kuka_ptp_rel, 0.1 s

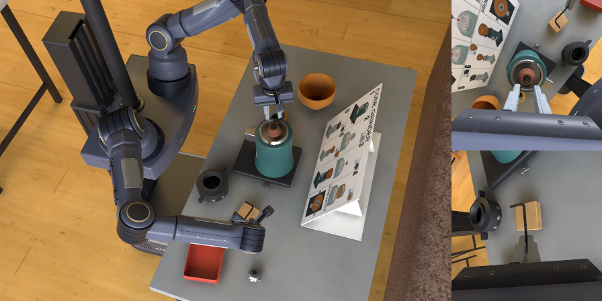R joints 56 68 58 76 134 -85 -60, 450 -313 55, -32 48 -82, 83 -27 -48, 4. L joints -5 59 61 70 120 -96 -6, 492 -40 289, 0 1 -100, -93 -36 0, 26. Torso joints 539. Base. Camera 714 -918 1503, -22 50 -84, 96 28 -9

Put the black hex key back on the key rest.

R: PTP_REL {A1 0.04, A2 0.16, A3 -0.11, A4 -0.07, A5 -0.11, A6 0.12, A7 -0.12}
R: GRIP(0.4)
